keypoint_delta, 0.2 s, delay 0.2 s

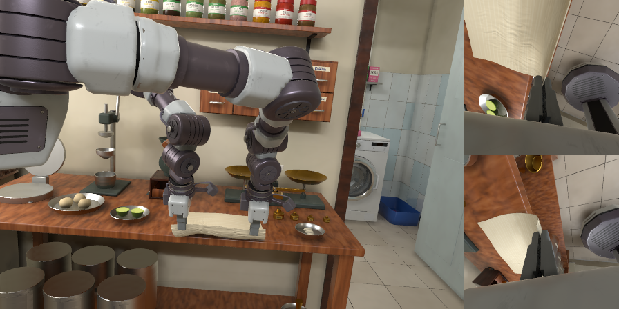R 89 400 865, 0 95 32, -2 32 -95, 2. L -107 401 869, 1 95 32, -2 32 -95, 2. Camera 438, 2 20 98, 100 -8 0

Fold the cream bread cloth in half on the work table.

R500488487500511471500506460 L499488488499507460499512470
